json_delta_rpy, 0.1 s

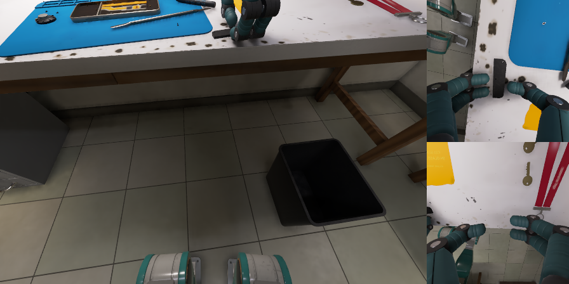R 488 -232 838, 1 -2 -100, 25 -97 3, 35, tips 0 -27 129, 12 26 130, -12 26 130. L 442 -37 751, -2 0 -100, 95 30 -2, 26, tips 0 23 129, 12 -20 131, -12 -21 131. Base. Head 0 57. Camera 162 0 867, 54 0 -84, 0 -100 0

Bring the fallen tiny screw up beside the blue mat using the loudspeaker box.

{"left": {"position": {"x": 0.0, "y": 0.0, "z": 1.0}}}
